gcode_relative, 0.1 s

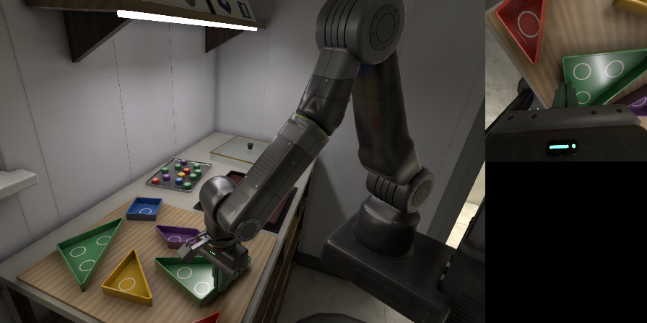R 253 429 37, 0 0 -100, 100 8 0, 3. Base. Camera -76 727 548, 63 -66 -42, -71 -71 6

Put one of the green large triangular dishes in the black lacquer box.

G91 G1 X0.0 Y0.1 Z6.9 A0.0 B0.0 C0.0 S0.2
